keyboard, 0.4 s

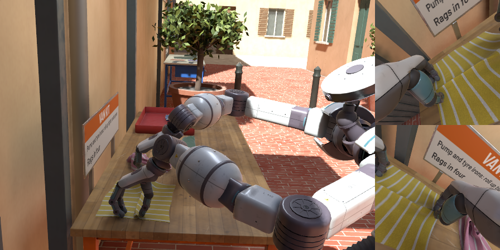R -130 555 1355, -4 100 0, -100 -4 6, 0, tips 22 53 150, 29 69 153, 6 68 153. L -150 589 1111, 0 100 -1, 100 0 -6, 41, tips 22 -30 152, 30 -90 154, 6 -93 154. Base. Camera 1459, 1 26 97, 100 -4 0

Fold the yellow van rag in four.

L> a1 x10 thumb 0 -4 0 index 0 4 0 middle 0 5 0
